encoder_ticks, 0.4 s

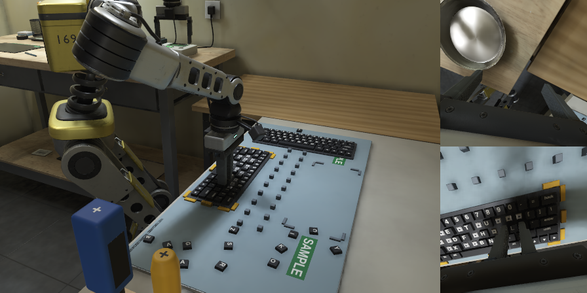R joints 81 100 -113 131 -111 66 -100, 238 -383 32, 0 0 -100, -69 -72 0, 20. L joints 129 87 -111 135 -75 101 -70, 279 316 236, 0 0 -100, 87 -50 0, 110. Torso joints 373. Base. Camera -3 -1070 452, 29 86 -43, 95 -32 0
2972,3184,765,3542,788,2800,906,20,3514,3034,789,3589,1191,3200,1252,110,373,0,0,2048

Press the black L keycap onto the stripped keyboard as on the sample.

2969,3184,764,3542,785,2797,908,0,3514,3034,789,3588,1191,3200,1252,110,373,0,0,2048
